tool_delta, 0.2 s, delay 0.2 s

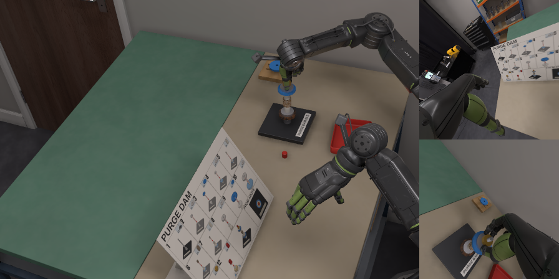R 122 1266 1509, 1 100 -2, 10 2 100, 22, tips 16 28 124, 24 67 126, 6 63 125, -10 40 66, -21 39 60. L 131 1095 860, 0 100 0, 98 0 21, 96, tips 15 12 123, 21 -106 124, 4 -106 125, -13 -107 122, -28 -104 102. Base. Camera 1459, -7 70 71, 99 10 0

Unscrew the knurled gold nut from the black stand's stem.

R500502500500500396483t501522493i498484496m500490496r500500495l501500496 L501501500500500500500 B500500500
